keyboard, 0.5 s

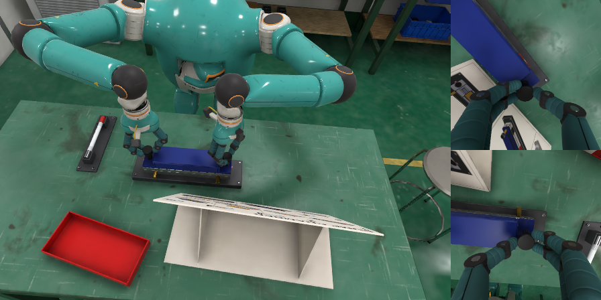R -178 653 470, -1 100 -1, -99 -1 -10, 21, tips 0 -21 145, 12 17 146, -12 17 146. L 41 654 459, 2 100 0, 72 -1 70, 18, tips 0 19 145, 12 -15 146, -12 -18 146. Base. Camera 757, 5 81 59, 100 -6 0

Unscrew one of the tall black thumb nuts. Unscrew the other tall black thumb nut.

R> d1 r1 q58 x17 thumb 0 8 -3 index 0 -7 -3 middle 0 -7 -3 L> q58 x15 thumb 0 4 3 index 0 -4 2 middle 0 -2 1
